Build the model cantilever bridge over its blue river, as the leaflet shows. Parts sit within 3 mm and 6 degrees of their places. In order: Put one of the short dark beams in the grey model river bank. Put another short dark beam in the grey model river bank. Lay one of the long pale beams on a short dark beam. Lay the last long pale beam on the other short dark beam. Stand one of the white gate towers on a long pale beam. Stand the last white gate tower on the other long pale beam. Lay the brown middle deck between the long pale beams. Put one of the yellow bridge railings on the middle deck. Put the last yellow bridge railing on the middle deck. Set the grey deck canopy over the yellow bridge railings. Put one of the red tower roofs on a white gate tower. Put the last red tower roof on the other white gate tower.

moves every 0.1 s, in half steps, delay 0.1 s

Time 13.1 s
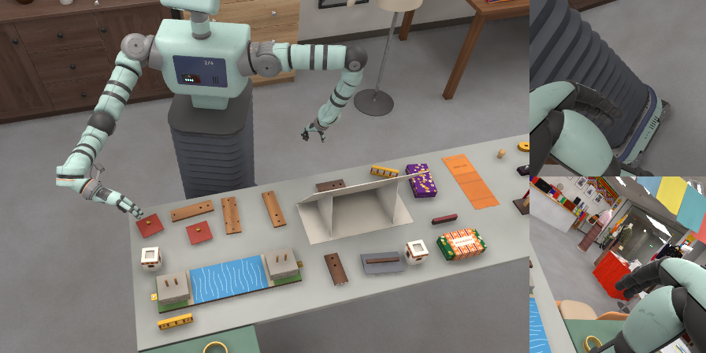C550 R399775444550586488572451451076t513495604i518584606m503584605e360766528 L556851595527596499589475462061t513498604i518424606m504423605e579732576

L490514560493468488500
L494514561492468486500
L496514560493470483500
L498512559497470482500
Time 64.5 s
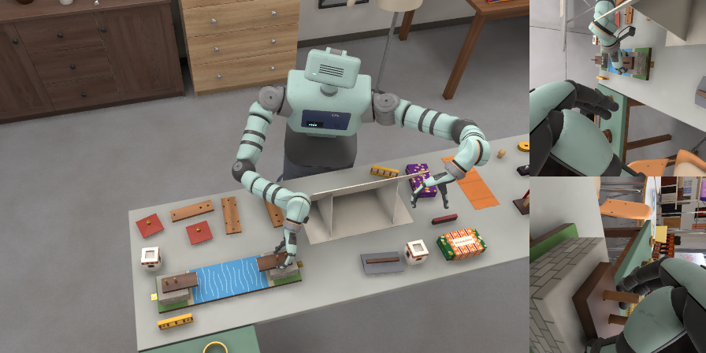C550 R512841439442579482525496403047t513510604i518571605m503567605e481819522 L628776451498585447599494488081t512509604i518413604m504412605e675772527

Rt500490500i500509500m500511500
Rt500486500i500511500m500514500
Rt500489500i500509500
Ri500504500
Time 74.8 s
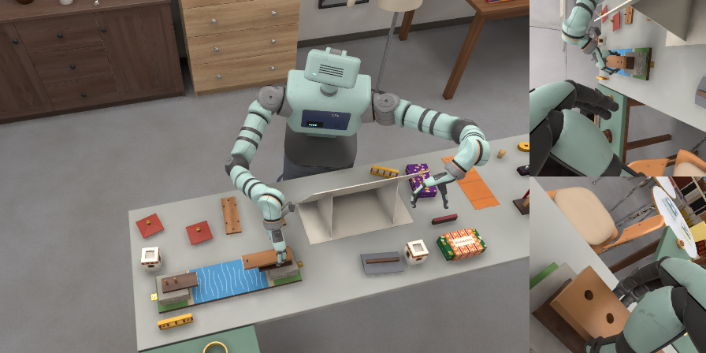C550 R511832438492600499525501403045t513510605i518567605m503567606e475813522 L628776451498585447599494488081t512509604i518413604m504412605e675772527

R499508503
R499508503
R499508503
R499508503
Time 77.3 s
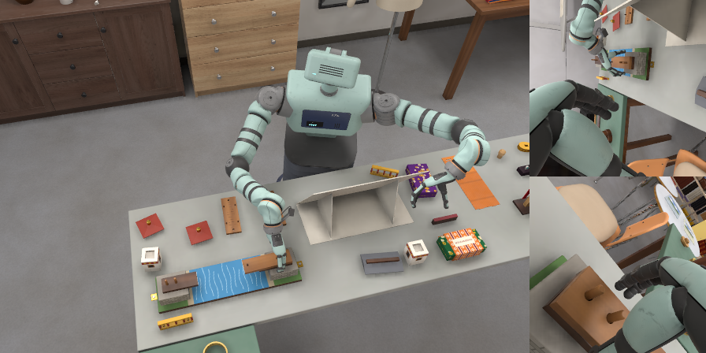C550 R511838438492600499525501403076t512495605i518583605m503584605e475816523 L628776451498585447599494488081t512509604i518413604m504412605e675772527

R498460505497496499500
R498446512493486499500
R497442519488476498500
R495456524486470497500
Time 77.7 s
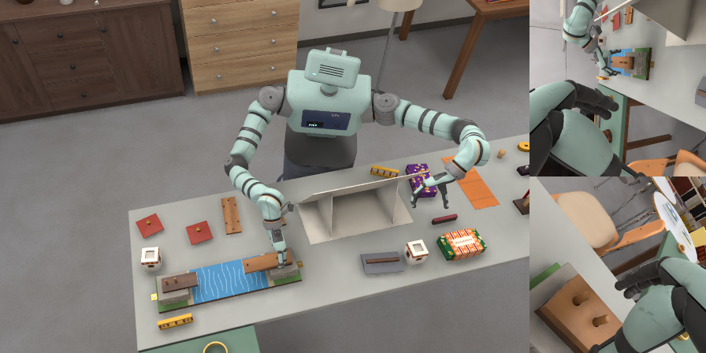C550 R511831439492600496530499405076t512495605i518583605m503584605e473814523 L628776451498585447599494488081t512509604i518413604m504412605e675772527

R493472525486468497500
R491482525487468499500
R489484526485466500500
R486488529487466501500
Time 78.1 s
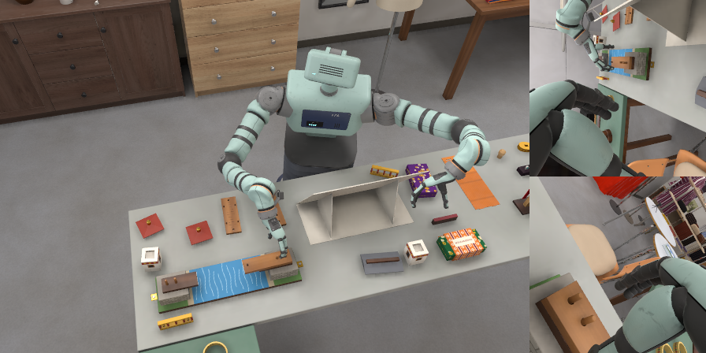C550 R510824444496598482554487417076t512495605i518583605m503584605e465816529 L628776451498585447599494488081t512509604i518413604m504412605e675772527

R485492532490466502500
R481494534490466502500
R480496536490466502500
R477500540493466505500
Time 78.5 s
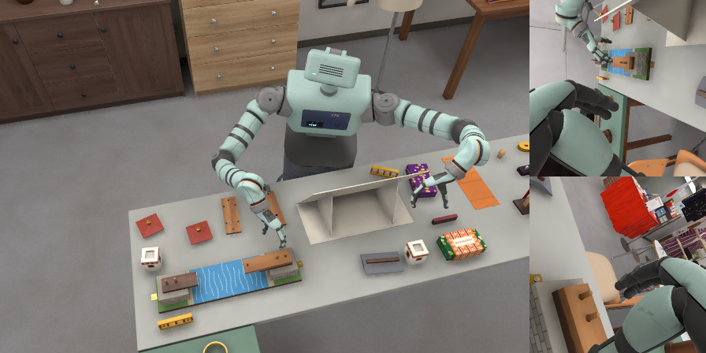C550 R507823451501596473574481436076t512495605i518583605m503584605e459819534 L628776451498585447599494488081t512509604i518413604m504412605e675772527

R476504542496466506500e484512519
R475506545499466507500
R477508550503464507500
R479512554507464508500
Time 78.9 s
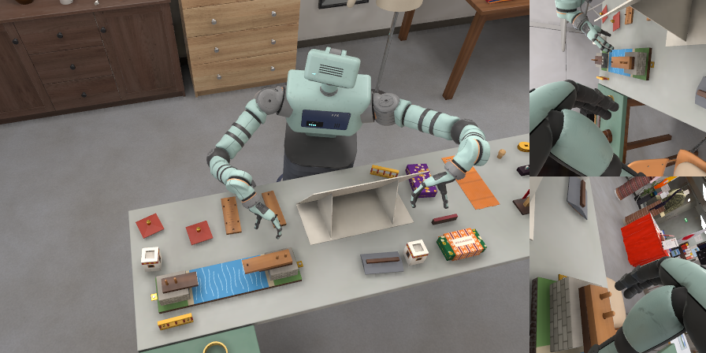C550 R502824460504595470589483458076t512495605i518583605m503584605e453821540 L627776451498585447599494488081t512509604i518413604m504412605e675772527

R484516556510466509500
R493518557510468509500
R500520558512468508500
R506524558516468508500
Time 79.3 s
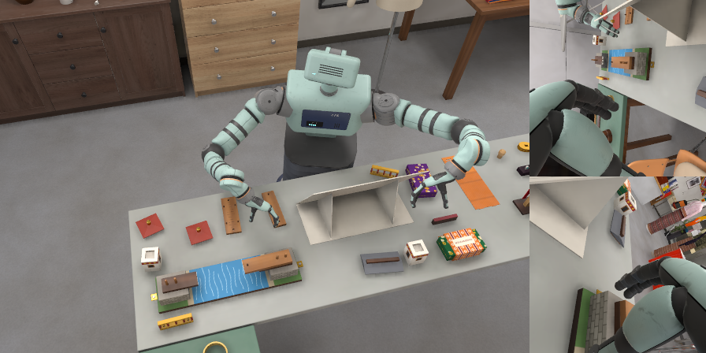C550 R499828472505597477598491482076t512495605i518583605m503584605e449820544 L627776451498585447599494488081t512509604i518413604m504412605e675772527

R515526559516468508500
R523528557516468508500
R530532557516466508500
R536536557516466507500
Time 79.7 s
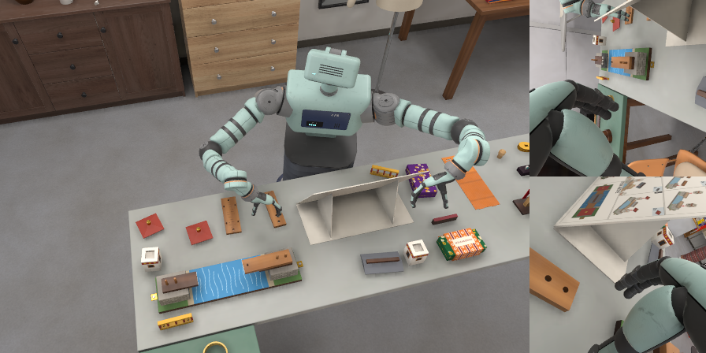C550 R503835485503599489600498506076t512495605i518583605m503584605e448819545 L627776451498585447599494488081t512509604i518413604m504412605e675772527

R539542553515470505500e518522491
R534552542512476504500e521532494
R525554529508482503500e521532498
R513540516
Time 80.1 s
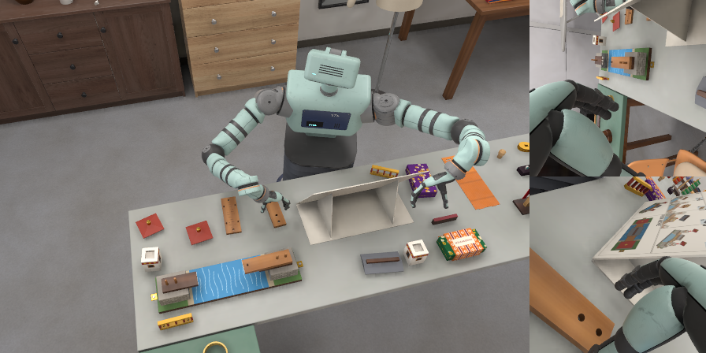C550 R510844495501600498597500525076t512495605i518583605m503584605e450823544 L627776451498585447599494488081t512509604i518413604m504412605e675772527

R503522507502498499500
R499510503
R498500501
hold
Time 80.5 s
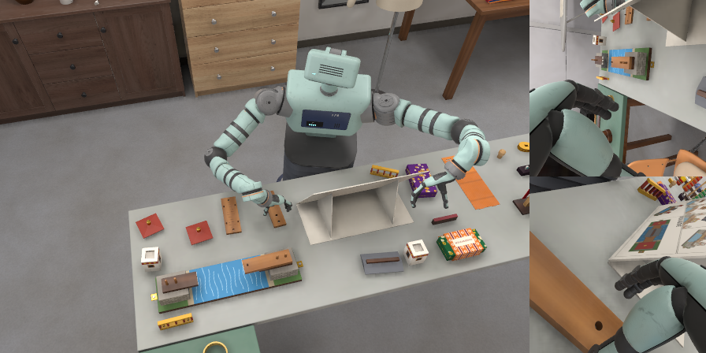C550 R512851496500600500596500529076t512495605i518583605m503584605e452827545 L627776451498585447599494488081t512509604i518413604m504412605e675772527

hold
hold
R501508502i500499500m500498500
R501520502t500505500i500493500m500493500
R499522503t500511500i500488500m500487500
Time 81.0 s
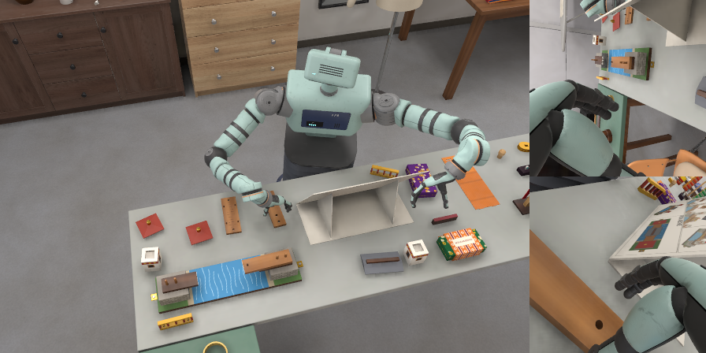C550 R512852496500600500596500529075t512495605i518583605m503583605e453828546 L627776451498585447599494488081t512509604i518413604m504412605e675772527

R498518501i500488500m500488501
R498510501t500509499i500489500m500488500
R501504502t500509499i500495500m500495500
R501502502t500508500i500495500m500495500
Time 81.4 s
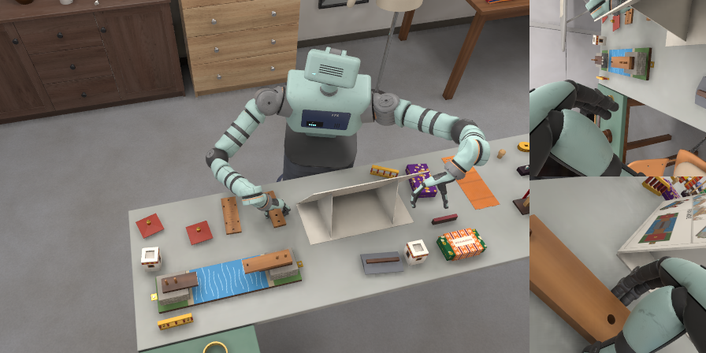C550 R512856496500600500596500529049t513507605i518569605m503569605e453830546 L627776451498585447599494488081t512509604i518413604m504412605e675772527

Rt500503500m500498500
R499498503t501515499i499489499m500494499
Rt502527495i499482497m500490498
Rt502531493i499480495m500489497
Rt503532492i500478495m501487497
hold
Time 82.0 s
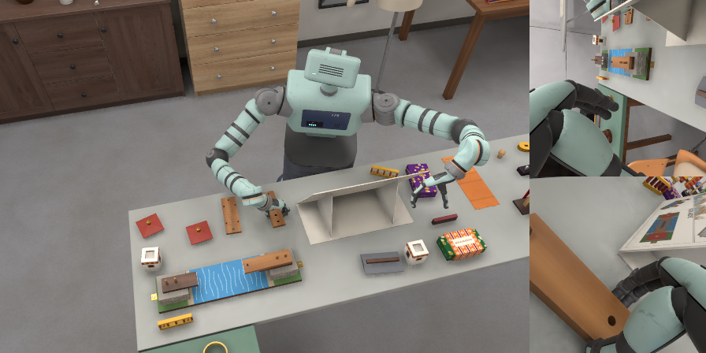C550 R512856496500600500596500529044t513510605i517566605m503567605e453830547 L627776451498585447599494488081t512509604i518413604m504412605e675772527

Rt502531492i500479495
Rt502528494i499481496m500489498
Rt501524495i499484497m500490498
R499494503t501518497i499488498m499493498 L499498503
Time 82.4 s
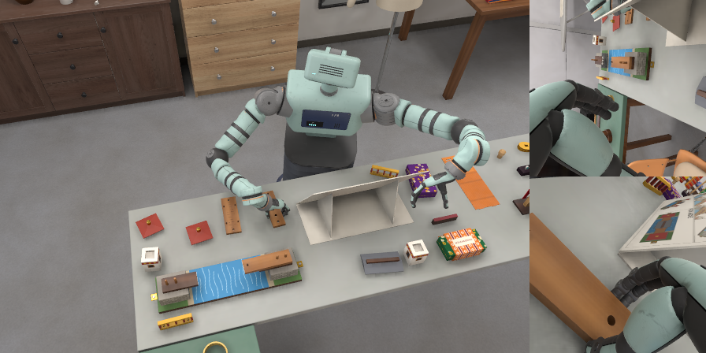C550 R512856496500600500596500529044t513510605i519566605m504566605e453830547 L627776451498585447599494488081t512509604i518413604m504412605e675772527

R499480503t501515498i499490499m500494499 L505508502507496501500
R498462501t501513499i499491499 L512520502517490504500
R494438490502508499500t501514499 L513532501524486505500
R488422475502516499500t501518498i499489498m500493499 L515544500528484504500
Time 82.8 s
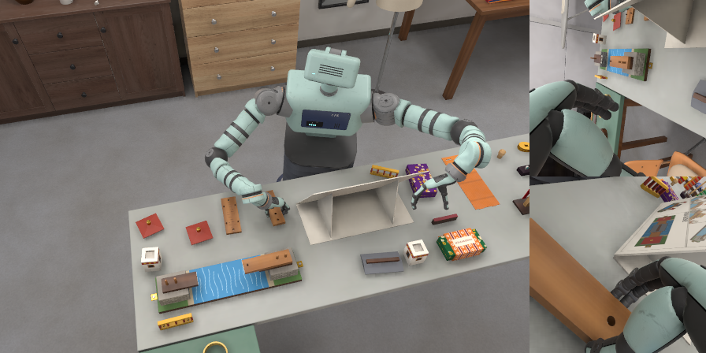C550 R512852496500600500596500529045t513509604i518566606m504566605e452827546 L629779451499588452600496491081t512509604i518413604m504412605e675773527

R482432460502526499500t502523496i499486497m500492498e499462477 L515554500530482505500
R479448453504532498500t502526495i499484497m500491498e505474481 L514560498530482505500
R480462450504534498500e506480483 L516570498529482503500
R482470451502536499500 L515580500529482503500
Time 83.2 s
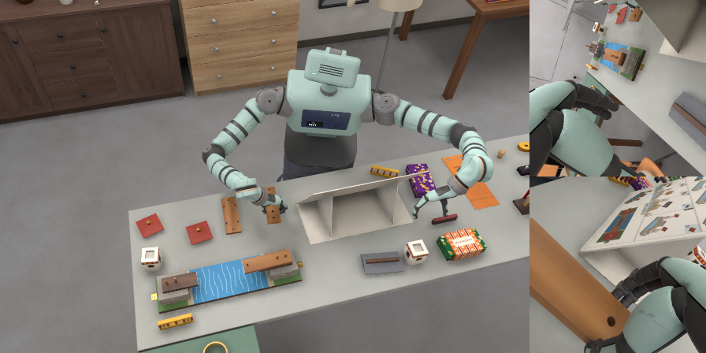C550 R508839488501600502599499511045t513509605i517565605m503566605e451819541 L632791451500596473600501504081t512509604i518413604m504412605e674776525

R486474456500536500500t502524496i500485497 L513590501527482502500
R490478459498534501500 L512594502522484502500
R492482460498534501500t501522496i500486497m500492498 L510598503518488501500
R494482464500536500500t501521497i500487498m500493499 L507596501512492502500
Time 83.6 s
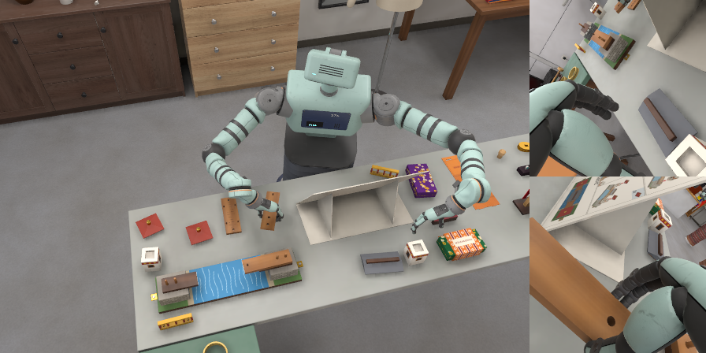C550 R505833477502600503599498484044t513509605i518566605m503566605e452815539 L635811451500600493598501517081t512509604i518413604m504412605e675783524

R497482467500536500500t501520497i500488498 L503588501507496501500
R498484468498534501500 L501574502504498498500
R499486472496534502500t501519497 L502550504
R502486473498536501500 L500528504
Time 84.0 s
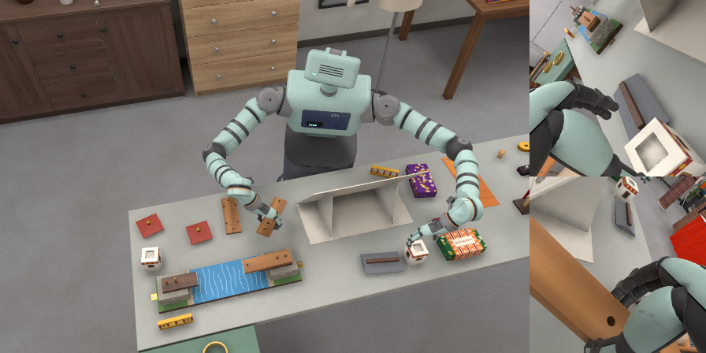C550 R504830468502600502590499455045t513509605i518566605m503566606e453813537 L637833451500600501598500521081t512509604i518413604m504412605e676793524

R504486477498534501500 L499510503
R504486479497534499500t501521497m500493498 L499500503
R503486481497534499500
R505486485498536501500t501522497i499487498e508500493
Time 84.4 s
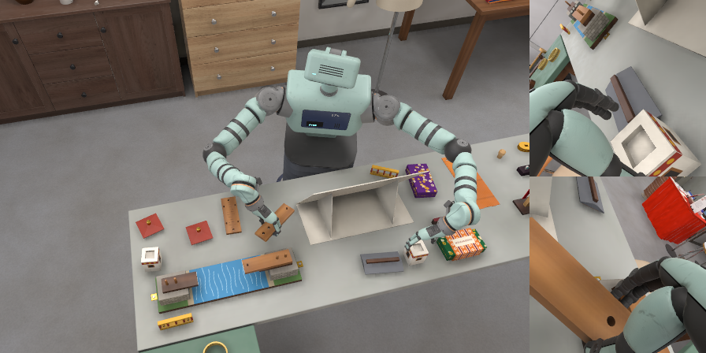C550 R505828462503600501574498433045t513509604i518566605m503566605e453811536 L637836451500600500598500521081t512509604i518413604m504412605e676794524

R505488487498536501500
R506488489499534498500t501523496i500486497m500492498
R506488493499534498500
R504488494497534499500
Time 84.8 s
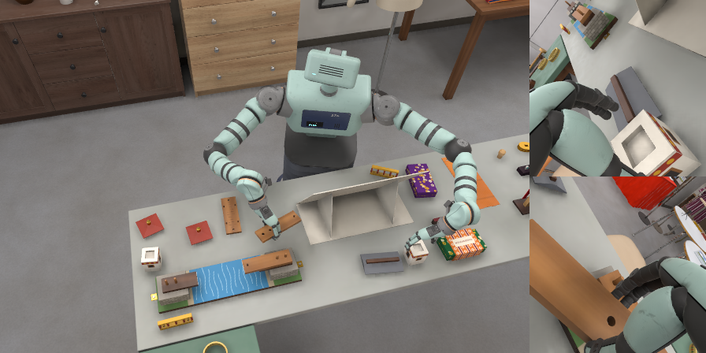C550 R506826459503600500557498418045t513509604i518566605m503566605e454810535 L637836451500600500598500521081t512509604i518413604m504412605e676794524

R505488496499534498500
R504488500499534498500
R505490502499534498500
R503492503501534497500
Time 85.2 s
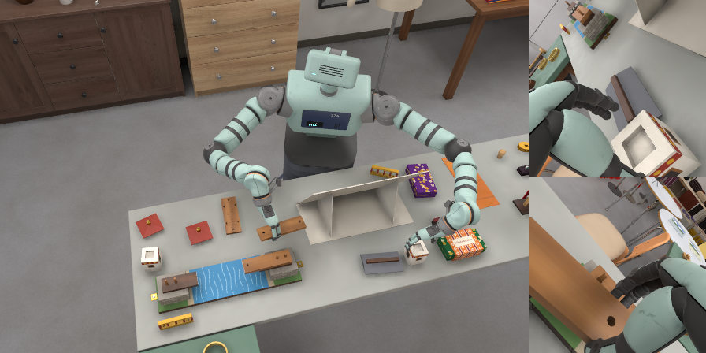C550 R508824458504600498530497405045t513509604i518566605m503566605e454807533 L637836451500600500598500521081t512509604i518413604m504412605e676794524

R504492505502532499500
R503494507502528499500
R501502508502522499500
R500506506499518498500
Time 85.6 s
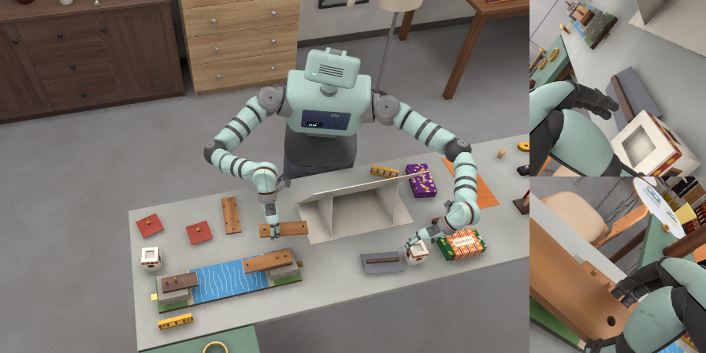C550 R509823458504600498509498400045t513509604i518566605m503566605e455805532 L637836451500600500598500521081t512509604i518413604m504412605e676794524

R500502504499510498500
R500498504
hold
hold
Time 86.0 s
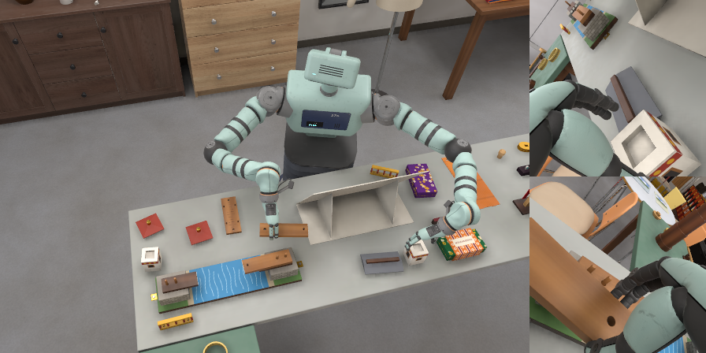C550 R509824459505600498501498400045t513509604i518566605m503566605e455805532 L637836451500600500598500521081t512509604i518413604m504412605e676794524

hold
hold
L499496503
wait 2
L497510503
L495524504
L497522503500502500500
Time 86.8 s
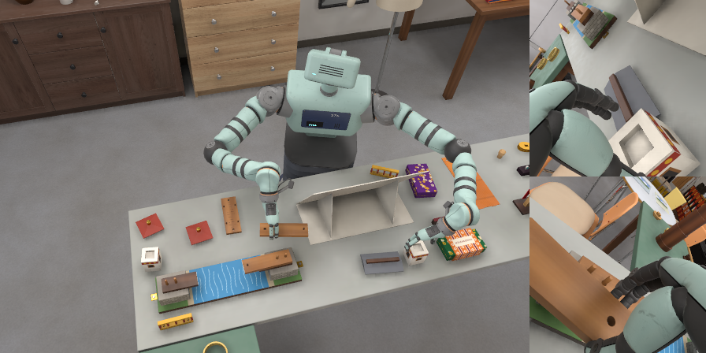C550 R509824459505600498501498400045t513509604i518566605m503566605e455805532 L636838451500600500598500521081t512509604i518413604m504412605e676794524

L499514503
L499518503
L499524503
L499518503
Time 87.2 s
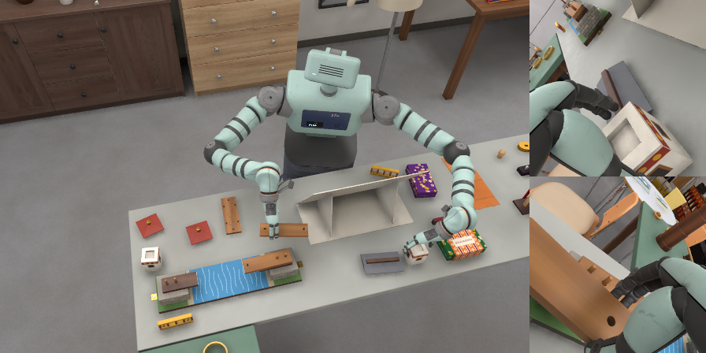C550 R509824459505600498501498400045t513509604i518566605m503566605e455805532 L636843451500600500598500520081t512509604i518413604m504412605e675797524

L499508503
hold
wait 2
Lt500491501i500509501m500505500
Lt500486501i500514501m500511500
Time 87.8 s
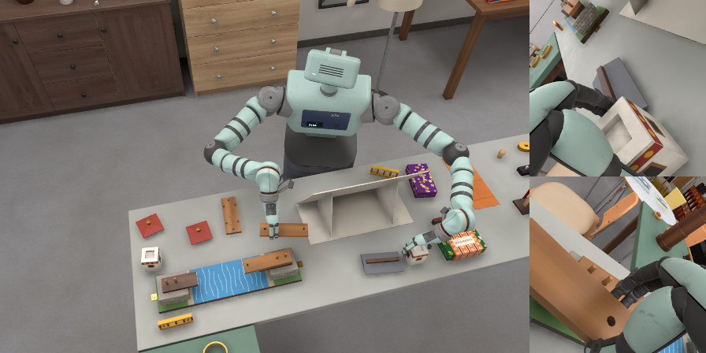C550 R509824459505600498501498400045t513509604i518566605m503566605e455805532 L636845451500600500598500520081t512509604i518413604m504412605e675798524

Lt500486501i500514501m500512500
Lt500489500i500512500m500512500
Lt500496500i500504500m500511500
Lt500500499i500498500m500505500
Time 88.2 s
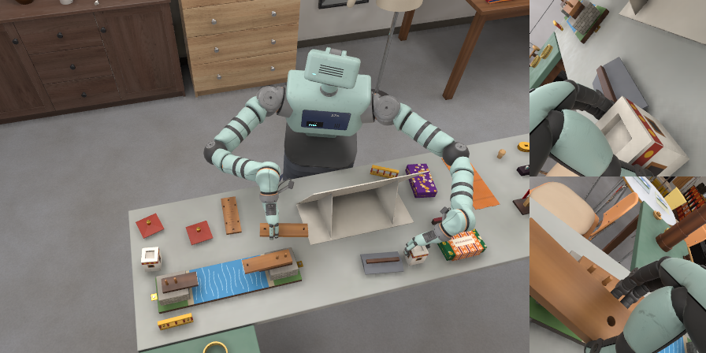C550 R509825459505600498501498400045t513509604i518566605m503566605e455805532 L636845451500600500598500520054t512494605i518428606m504426605e675798524

hold
Rt500523496m501492498 Lt501487499i500507499m500502499
Lt501475497i499516498m500506499
Lt502466494i499522497m500510498
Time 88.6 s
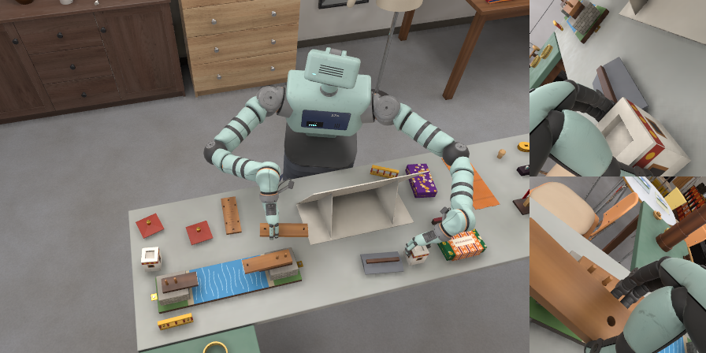C550 R509825459505600498501498400045t512509604i518566605m504566605e455805532 L636845451500600500598500520052t513493604i518429605m504428605e675798524

Lt502468494i499520497m500511498
Lt502467493i499522497m500513498
hold
Lt502469493
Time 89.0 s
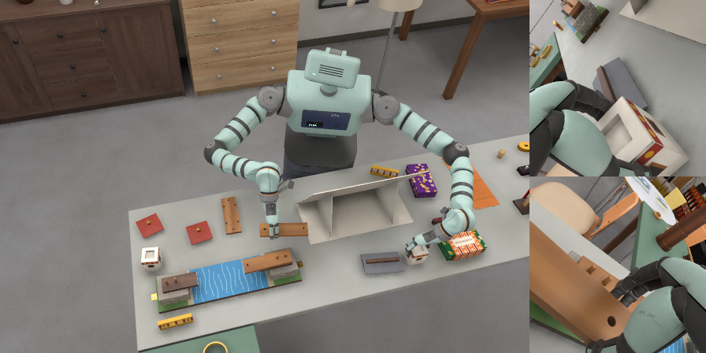C550 R509825459505600498501498400045t511509604i519565605m504566605e455805532 L636845451500600500598500520050t512492605i517429605m503429605e675798524

Lt502470493i500520497m500512498
Rt503523496i499486497 Lt502472494i500519497m500511498
Lt502473495i500518498
Lt502476496i500516498m500510498
Lt501477496i500515498m500509498
Lt501479497i500514499m500508499
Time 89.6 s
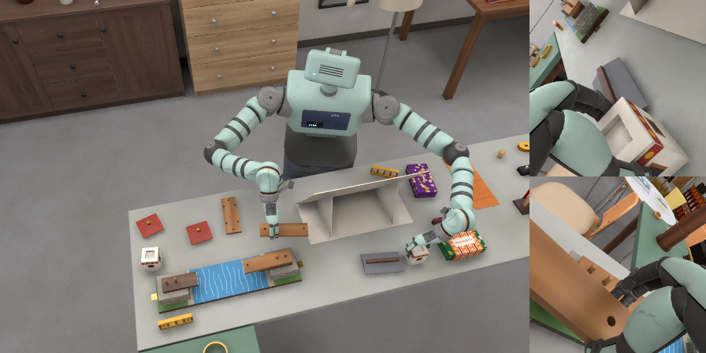C550 R509825459505600498501498400045t512509604i518565605m504566605e455805532 L636845451500600500598500520050t512492605i518429605m503429605e675798524

Lt501480498i500513499
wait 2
Lt501476496i499515498m500509498
Lt502470494i499519497m500511498
L499488503t502467492i499521496m500512497
L499470503
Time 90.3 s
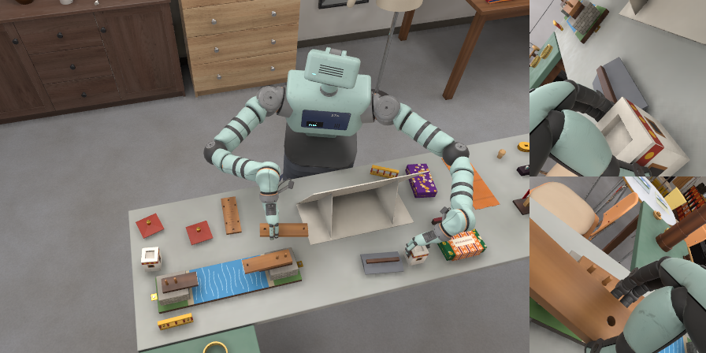C550 R509825459505600498501498400045t513509604i518566605m504566605e455805532 L636845451500600500598500520050t512492605i517430605m503429605e675798524

L497442503499502498500i500521496
L496414502497508497500t502469493i500520497m501511498
L493402499495516493500t502472495i500518498
L492406497491522489500t502476496i500515498m501509499
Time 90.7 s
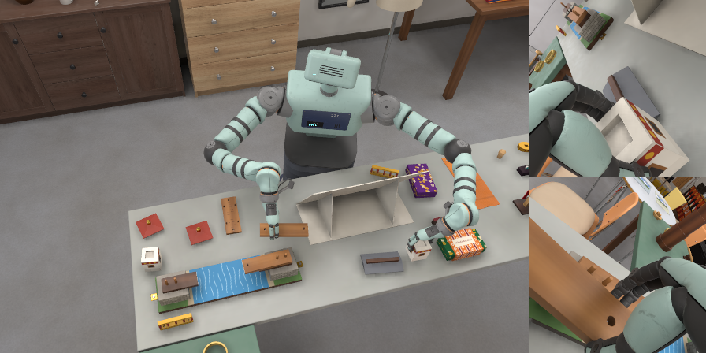C550 R509824459505600498501498400045t513509604i518566605m504566605e455805532 L636831450502600498599498516050t512492605i518430605m504429605e674790523

L490422496490528485500t501479497i500513499m500507499
L490438496489530483500t501482498i499511499
L490450496488532486500t501483498
L491458495488532486500i499511499m500507499
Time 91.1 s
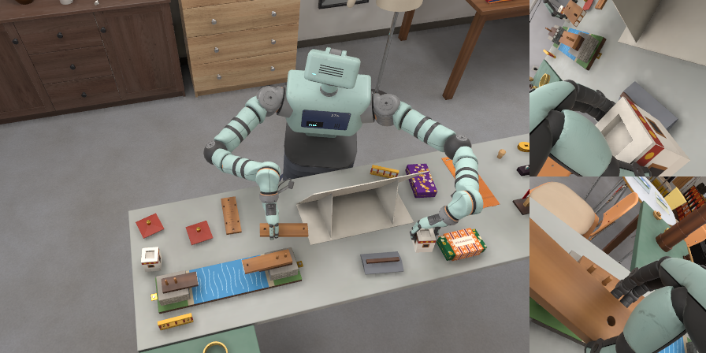C550 R509825459505600498501498400045t513509604i518566605m504566605e455805532 L635817449511599490599489498051t512492605i518429605m504429605e670783520

L491464495490532485500t502477497i500514499m500508499
L491468495490532485500t502473495i500517498m500510498
L492472497490532485500t502469493i500520497m500512498
L492474497490532487500
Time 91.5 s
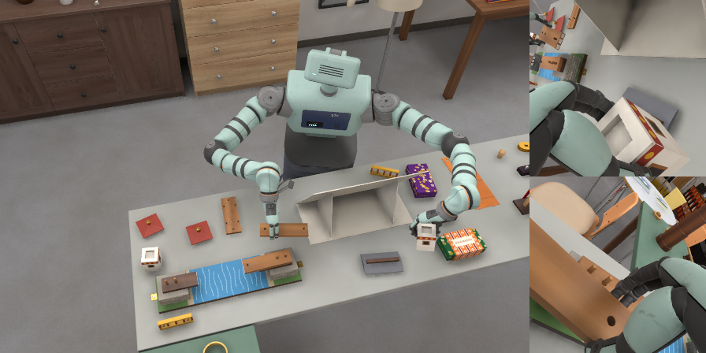C550 R509825459505600498501498400045t513509604i518566605m504566605e455805532 L634810447518596478594477475051t512492604i518429605m504429605e665777516

Rt503524496 L492478497490532487500t502470494
L495480498492532486500t502472494i499519497m500511498
L495482498492532486500t502474495i499517497m500510498
L495484498492534486500t502477496i499515498m500509498
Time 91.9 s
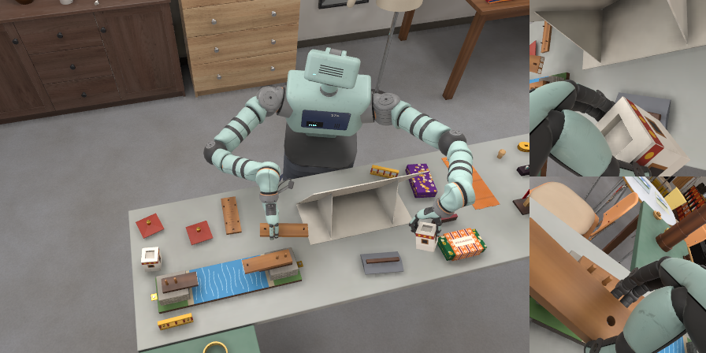C550 R509825459505600498501498400045t514509604i518566605m504566605e455805532 L632805445521592466580464453050t512492604i518430605m504429605e659771514

L495486498492534486500t502479497i499513498
L495486498493534488500t501481498i499512499m500508499
L497488499493534488500t501482498i500511499m500507499
L497490499495532487500
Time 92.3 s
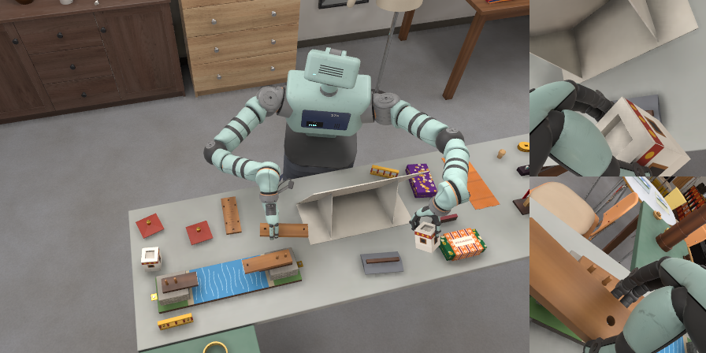C550 R509825459505600498501498400045t514509604i518566605m504566605e455805532 L631803443520588456564455438051t513493604i517429605m504429605e657769513

L499490498497534486500t501480498i500512499
L499492498497534488500t501476496i499515498m500509498
L499492498497534488500t501472495i499517498m500510498
L499494498497534488500t502468493i499520497m500511498
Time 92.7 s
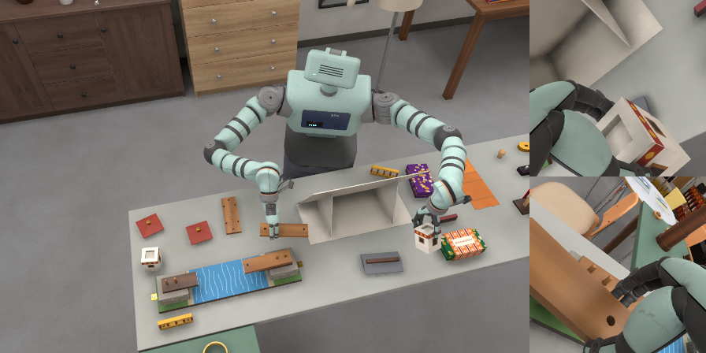C550 R509825459505600498501498400045t514509604i518566605m504566605e455805532 L631801441515585449538447424051t512493604i518430605m503429605e653765512

L499494498497534488500i500520497
L501496497499534487500t502470494i500519497
L501496497500534489500t502472495i500518498
L501498497500534489500t501474495i500516498m501510498
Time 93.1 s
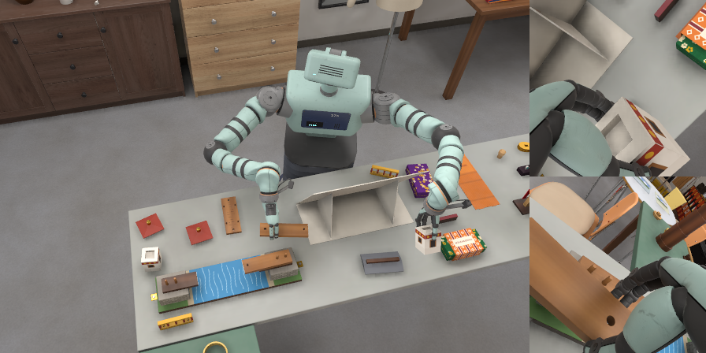C550 R509825459505600498501498400045t514509604i518566605m504566605e455805532 L631801440509583445515444418050t512492604i518430605m503429605e651764512

L506500498502534488500t501477497i500514499m500509499
L506500498503536490500t501479497i500513499m500508499
L503500497503536490500t501480498i499512499
L503500497504534490500t501481498m500508499
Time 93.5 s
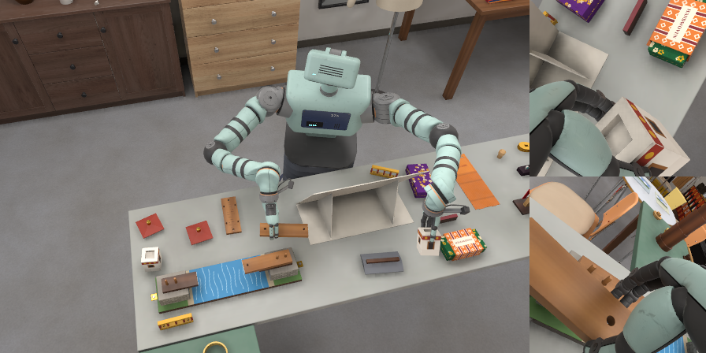C550 R509825459505600498501498400045t514509604i518566605m504566605e455805532 L632802438499584445485446417051t512492604i518429605m504429605e649762511

Rt501524496 L505502496504534490500t501480498i499513499
L507502495504534490500t502476496i500516498m500509498
L507504495506534489500t502470494i500519497m500511498
L506504498506534489500t502467493i500521497m500512498
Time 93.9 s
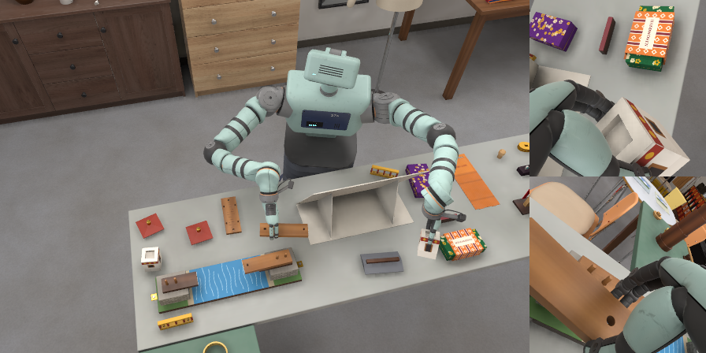C550 R509825459505600498501498400045t514509604i518566605m504566605e455805532 L633803437493586449463450422051t512492605i518429605m503429605e647761511

L507504497507534491500t503467492
L507506495507534491500t503468493
L506506493507534491500t503470494i499519497
L509506494507534491500t502473495i499518498m500511498
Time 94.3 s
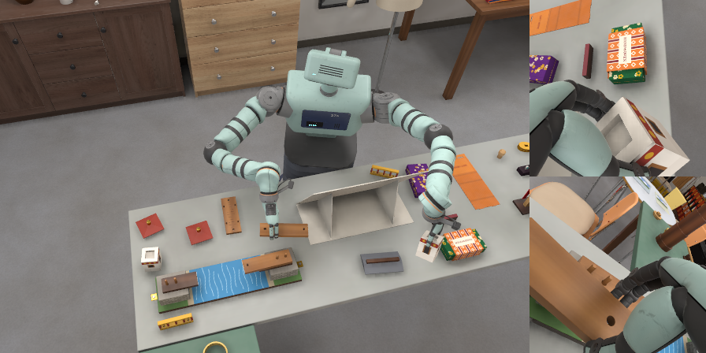C550 R509825459505600498501498400045t513509604i518566605m504566605e455805532 L634805435487589457439458432050t512492605i518429605m503429605e644761510

L509508494509534490500t502476496i499516498m500510498
L509510494509534490500t502478496i499514498m500509498
L509510494509534490500t502480497
L508510493509534490500t501481498i500513499m501508499
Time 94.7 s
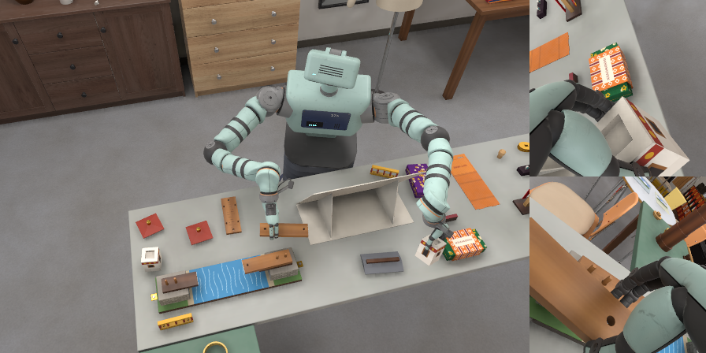C550 R509825459505600498501498400045t513509604i518566605m504566605e455805532 L636808433483594469419469451050t512492605i517429605m503429605e641762508

L508512493509532490500t501480497
L509514494509532490500t501479497
L509516494509532490500t502476496i499514498m500508498
L509516494507530491500t502474496i499516498m500510498
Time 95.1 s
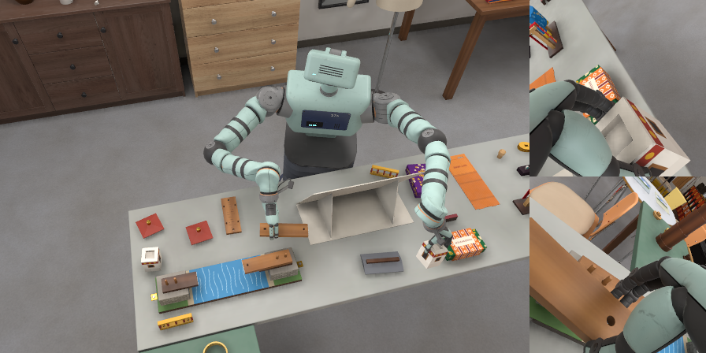C550 R509825459505600498501498400045t513509604i518566605m504566605e455805532 L637811431484596479408478468051t512493604i518429605m504429605e639764507

L507518495505524491500t502472495i499518498
L506520498505518491500
L502516499502512495500i500517498
Rt500524496m499492499 L501506502
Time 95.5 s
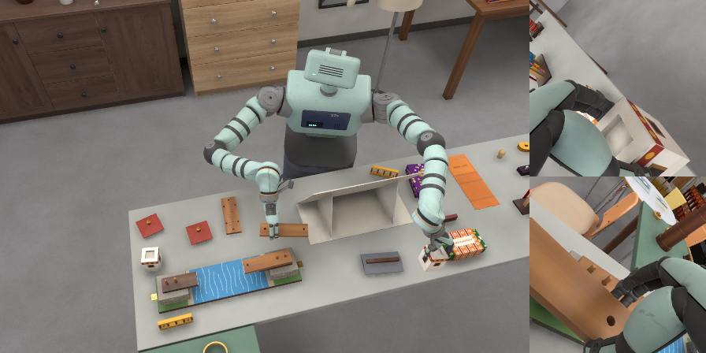C550 R509825459505600498501498400045t513509604i518566605m504566605e455805532 L639816430487598487402486486050t512492604i518430605m504429605e639766506

Lt502473495
L500496506501500502500
Lt502474496i499516498
L500496504500500500500
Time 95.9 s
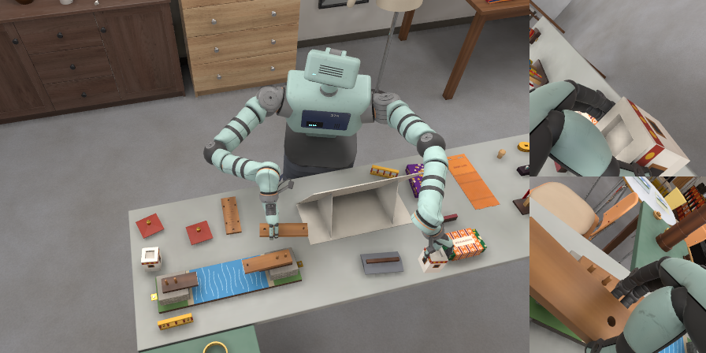C550 R509824459505600498501498400045t512509604i518566605m503566605e455805532 L639818429487598488402486488050t512492604i518430605m504429605e639767506

Rt501522497i500487498 Lt502475496i499515498 B500498500
B501494502
Lt502476496m500509498 B501487504
L495494504i499514498 B501480506
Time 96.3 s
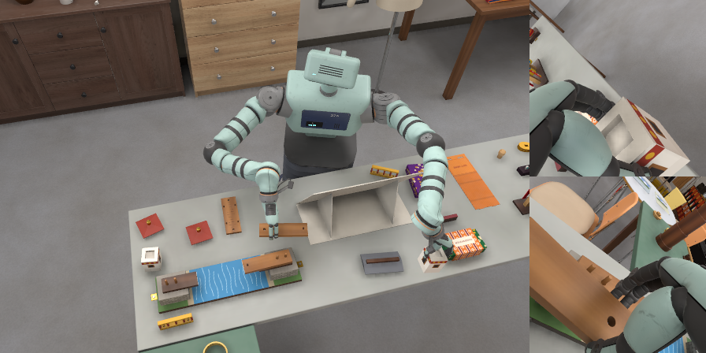C550 R508824459504600498501498400045t512509604i518566605m503566605e452805532 L639818430487598488402486488050t512493604i518430605m504429605e637767506

Lt502477497 B502473509
Lm500508499 B503467511
Rt502523496i499486497 B503461512
B504455514
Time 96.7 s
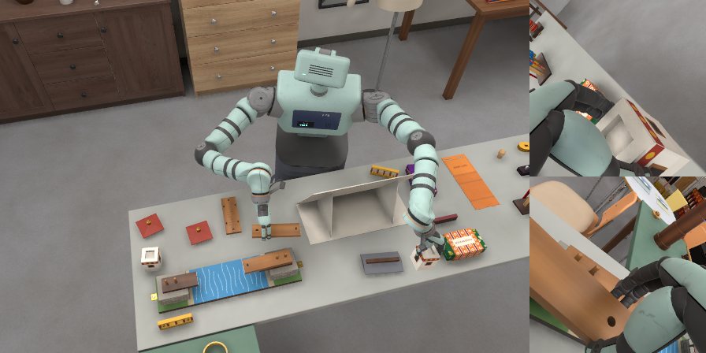C550 R501824458505600498504498400045t512509605i518566605m503566605e444805530 L632818432487598487402486486051t512493604i517430605m504429605e629767508

B505450516
Lt502475496i500515498 B505445517
B505441518
Lt502474495i500516498m500509498 B505437520
